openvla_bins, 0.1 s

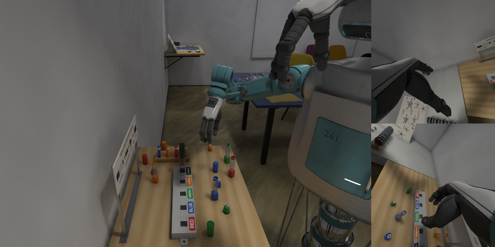R 91 44 829, 1 91 42, -52 36 -77, 45, tips 15 16 124, 24 75 126, 6 77 125. L 189 -90 380, 1 90 43, 85 -23 47, 96, tips 15 12 123, 21 -106 124, 4 -106 125. Base. Camera 1465, -1 -90 -43

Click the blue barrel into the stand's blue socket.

130 146 132 128 118 123 102 128 126 128 128 128 128 128 126 128 128 128 128 128 128 128 255 128 128 128 128 128 128 128 128 128 128 128 128
